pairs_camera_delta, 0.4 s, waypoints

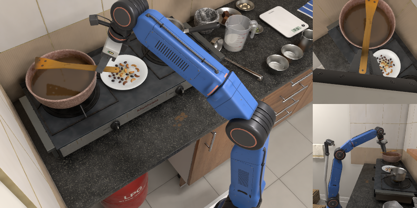R -195 -134 1096, -44 48 76, 15 -79 59, 23. Camera 1954, 0 -60 -80

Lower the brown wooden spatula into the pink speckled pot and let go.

position x=-4 y=+9 z=+13 rotation rx=-0.9 ry=+5.1 rz=-3.7 grip=-23
